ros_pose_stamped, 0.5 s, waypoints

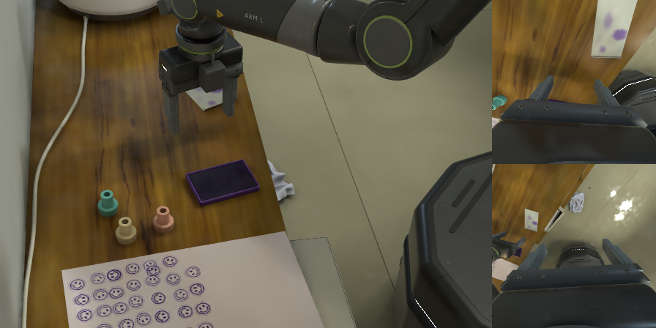R 575 17 276, 0 0 -100, 0 -100 0, 110. L 527 315 39, 0 0 -100, -42 -91 0, 80. Camera -54 1056 813, 41 -61 -68, -81 -58 4
right_pose: {position: {x: 0.5753, y: 0.0169, z: 0.2765}, orientation: {x: 1.000, y: 0.000, z: -0.001, w: 0.001}}
right_gripper: {position: 0.1100}
left_pose: {position: {x: 0.5265, y: 0.3148, z: 0.0392}, orientation: {x: 0.977, y: -0.213, z: 0.001, w: 0.000}}
left_gripper: {position: 0.0800}

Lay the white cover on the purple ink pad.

right_pose: {position: {x: 0.5754, y: 0.0164, z: 0.2763}, orientation: {x: 1.000, y: 0.000, z: -0.001, w: 0.000}}
left_pose: {position: {x: 0.5429, y: 0.2439, z: 0.0362}, orientation: {x: 0.982, y: -0.187, z: 0.000, w: -0.001}}
